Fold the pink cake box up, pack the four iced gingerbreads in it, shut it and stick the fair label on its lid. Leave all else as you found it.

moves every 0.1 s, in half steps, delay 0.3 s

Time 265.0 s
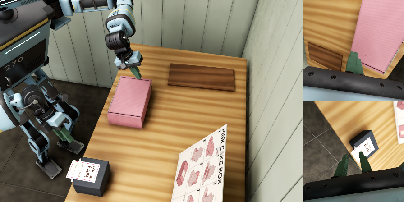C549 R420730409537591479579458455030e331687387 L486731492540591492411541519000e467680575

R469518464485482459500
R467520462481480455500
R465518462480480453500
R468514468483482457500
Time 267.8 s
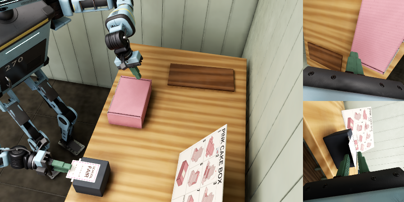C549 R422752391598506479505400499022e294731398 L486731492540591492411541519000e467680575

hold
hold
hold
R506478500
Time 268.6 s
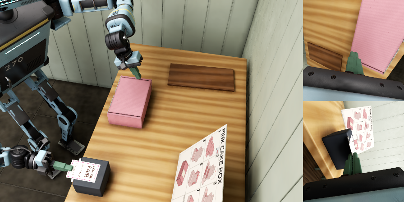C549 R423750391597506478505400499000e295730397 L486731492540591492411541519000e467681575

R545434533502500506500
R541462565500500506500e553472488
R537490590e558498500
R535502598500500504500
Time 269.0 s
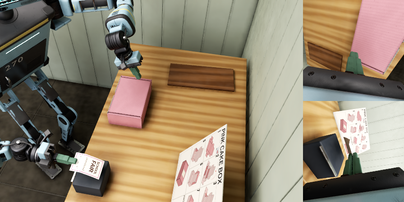C549 R430737390597506479506400499000e302720391 L486731492540591492411541519000e467680575

R535506600
R535502600502498502500
R533506600502498504500
R533504600e575522533
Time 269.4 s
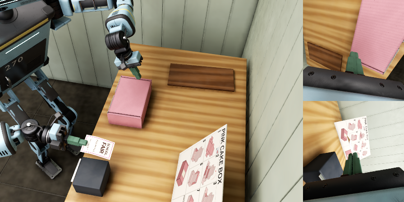C549 R439730408597511479511401498000e315718390 L486732492540591492411541519000e467681575

R535506600500500504500e579520538
R535504598e578522544
R533506600500498504500
R533506600
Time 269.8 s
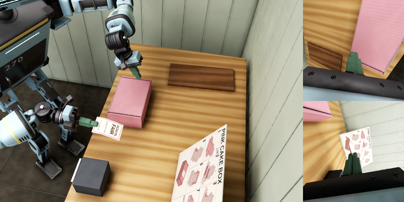C549 R447731430597513480513401497000e331724396 L486731492540591492411541519000e467680575

R535508598500500502500
R535514596502500502500e567518567
R533516592e561514566
R528514580500500502500
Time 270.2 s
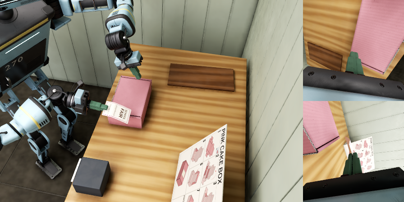C549 R453732449597515480515401497000e347729408 L486731492540591492411541519000e467680575

R523514568
R518510551500500502500
R513510537
R507506519
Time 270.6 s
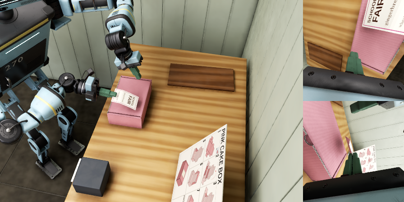C549 R461735471597517480516401497000e361733422 L486731492540591492411541519000e467681575

hold
hold
hold
R498516500
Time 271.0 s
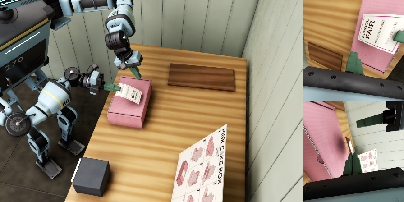C549 R465737480596517480517402497000e365735430 L486731492540591492411541519000e467680575

R496534500
R494542500
R494538500e490510499
R494530500
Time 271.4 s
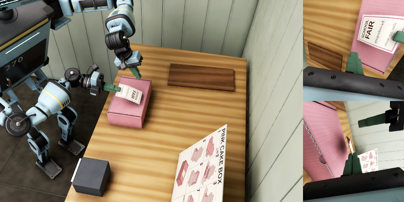C549 R464740480596518480517402496000e365735430 L486731492540591492411541519000e467680575

R496522500
R498512500
hold
hold
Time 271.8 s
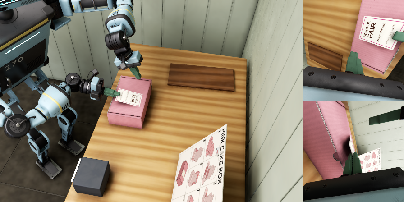C549 R463746480597517480517401497000e362738431 L486731492540591492411541519000e467680575

L499510484500500498500
L495520464500500496500
L494530446500498494500
L494536440497498492500
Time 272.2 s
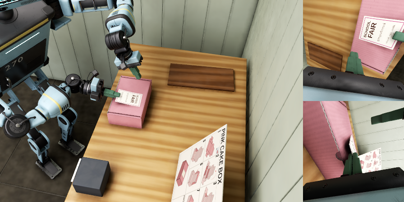C549 R463748480597517480517402496000e362739431 L486731492540591491411541519000e467680575

L494544444497500492500
L495546456
L496548474500498498500
L499544490e497516486
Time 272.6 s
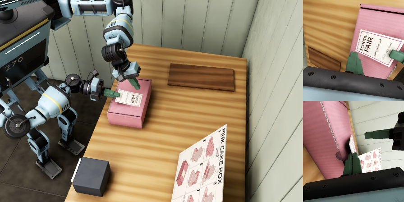C549 R463748480596517480517402496000e362739431 L485737482544590491412545518000e467684564

L500534498e500508496
R500500500500498500512 L500524502
R500498500
R496492500
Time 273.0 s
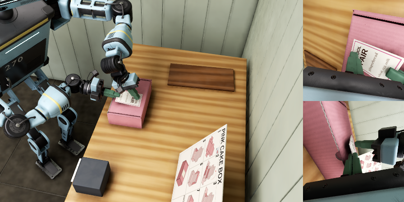C549 R463747480597517480517401496000e362738431 L484748475546588491413547517000e466688557

R476496504
R456496505
R441490490 L498508500
R435482467e458498453 L498506500
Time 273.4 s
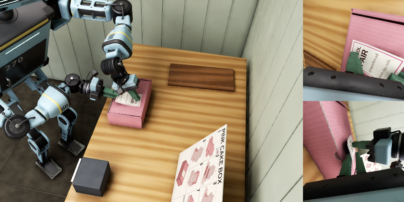C549 R462747480597517481517402497012e362739430 L484750475546588491413547517000e467689557

R445476436e451484435 L498492500
R459474413e446474426 L490478503
R469472404e444468424 L464478507500500500500
R471470408e443464430 L443492512
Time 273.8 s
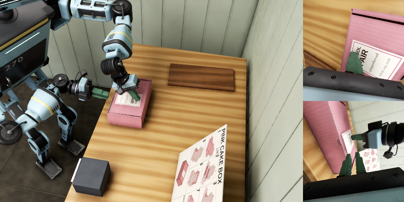C549 R449744476597518481517402497012e355740424 L484750475546588491413547517000e467689557

R472472418e444466442 L457506509
R477476428e448468452 L482518503
R482482443e459474465 L496524500
R487488459e468480474 L500520500
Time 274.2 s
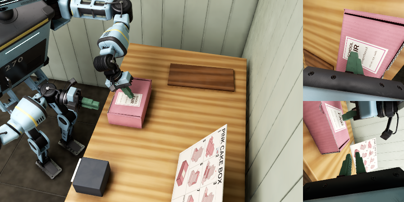C549 R442738456597518481517402497012e343734407 L475747477546588491413547517000e467687557

R492494477e483488487 L500512502
L500506502
L500492502
L492478503
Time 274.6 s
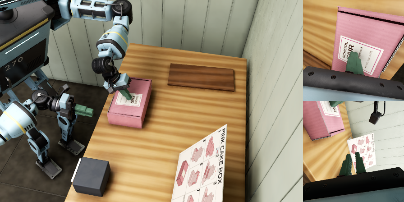C549 R438734445597518481517402496012e333728399 L474750477546588491414547517000e467689557

L466476507
L443492510
L454508507
L480518503
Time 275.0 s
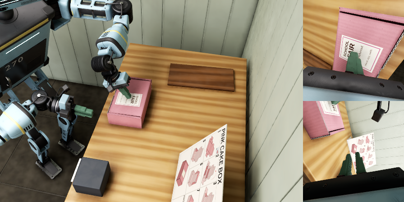C549 R438735444597518481517402496012e332727398 L473747477546588491413547517000e467688557

L496522500
L500520500
L500512500
R500500500
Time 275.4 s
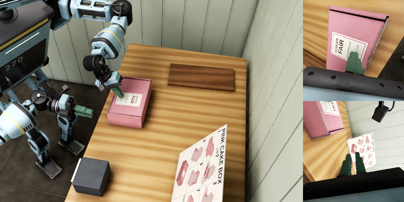C549 R438735444597518481517402496012e332727398 L465749479546588491413547517000e466689556

hold
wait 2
L500486502
L503464508
L510440523500500502500
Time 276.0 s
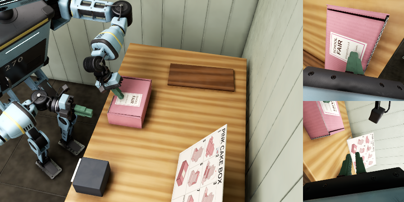C549 R438735444597518481517402496012e332727398 L465751479547588491414547517000e466690556

L515434545500500506500e504460552
L521444567501500508500
L526456580503500510500
L528464586503500510500
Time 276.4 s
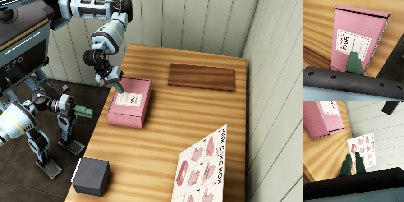C549 R438734444597518481517402496012e332727398 L466741483545589491413546517000e467687559

L528466582503500510500
L524472576503500508500
L519476565500500506500
L516480551502500506500
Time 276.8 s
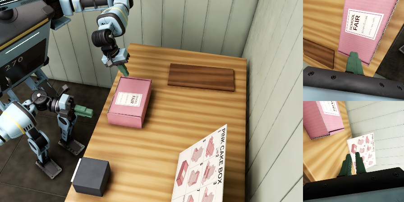C549 R438735444597518481517402496012e332727398 L472732500539592492410540518000e466681578

L513484537502500506500e489490535
L507492519
hold
hold
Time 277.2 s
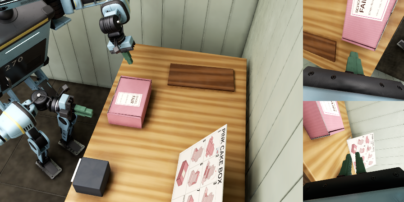C549 R438734444597518481517402497012e332727398 L476727513534594493408535519000e463680594

L500502500
hold
hold
R500500500500500500540 L500500500500500500540
R500500500500500500540 L500500500500500500540
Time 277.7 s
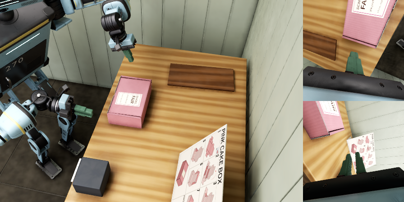C549 R438734444597518481517402496012e333728398 L477726515533594493408534519000e462679596

R500500500500500500540 L500500500500500500540
R500500500500500500540 L500500500500500500540
R500500500500500500527 L500500500500500500540
L500500500500500500540
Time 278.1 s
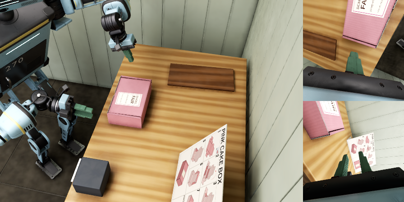C549 R438734444597518481517402496036e333728398 L477726515533594493408534519000e462679596

L500500500500500500540
L500500500500500500528
hold
hold
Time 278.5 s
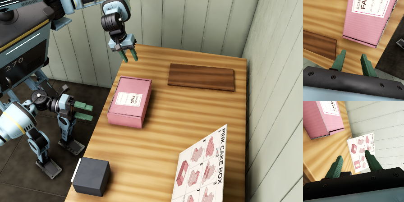C549 R438734444597518481517402496060e333728398 L477726515533594493408534519042e462679596

hold
hold
hold
hold
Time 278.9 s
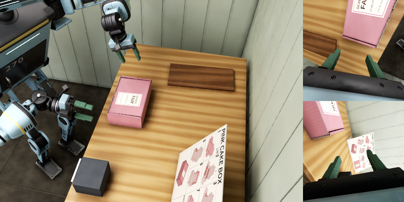C549 R438734444597518481517402496070e333728398 L477726515533594493408534519070e462679596

hold
hold
hold
hold
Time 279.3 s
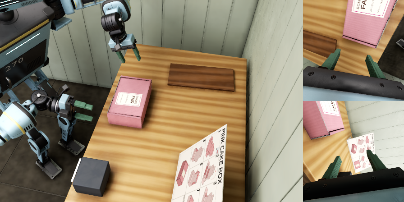C549 R438734444597518481517402496070e333728398 L477726515533594493408534519070e462679596

hold
hold
hold
hold
